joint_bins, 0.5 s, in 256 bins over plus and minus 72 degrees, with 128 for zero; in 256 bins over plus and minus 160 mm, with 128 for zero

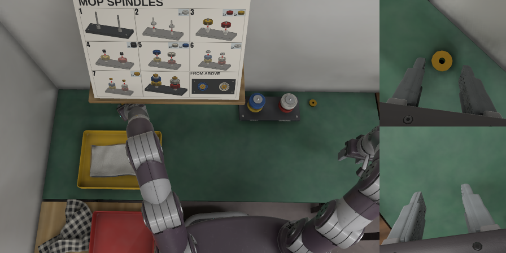R joints 42 19 4 117 0 40 -26, 318 -419 132, -1 0 -100, 26 96 0, 49. L joints 13 42 23 79 -89 10 -78, 618 357 32, 52 30 -80, 49 -87 0, 47. Torso joints 635. Base. Camera 79 144 1287, 32 -2 -95, -8 -100 -1

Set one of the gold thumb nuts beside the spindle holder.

128 128 128 128 128 128 128 134 128 129 127 127 129 128 128 127 128 128 128 128
